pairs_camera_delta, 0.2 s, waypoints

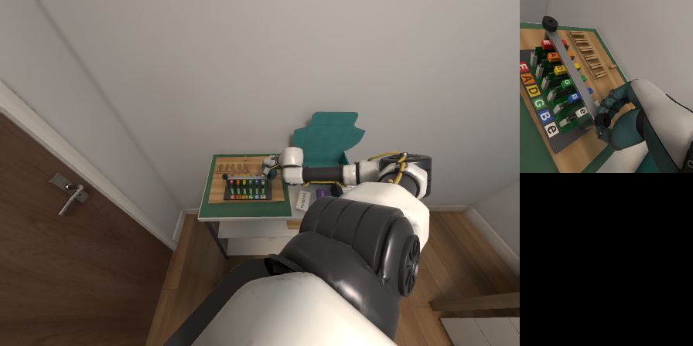R 46 13 820, 0 65 76, -55 -63 55, 16, tips 14 31 124, 25 61 125, 5 63 125, -10 42 56, -22 41 51. Base. Head -47 49. Camera 754, 0 -65 -76

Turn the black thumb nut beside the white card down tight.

position x=+2 y=-1 z=+1 rotation rx=+0.5 ry=+14.9 rz=+17.5 grip=-15 thumb thumb_x=+3 thumb_y=+23 thumb_z=-8 index index_x=-3 index_y=-12 index_z=-4 middle middle_x=+1 middle_y=-12 middle_z=-6 ring ring_x=+0 ring_y=+0 ring_z=+0 little little_x=+0 little_y=+0 little_z=+0 | base forward=+0 left=+0 turn_left=+0.0
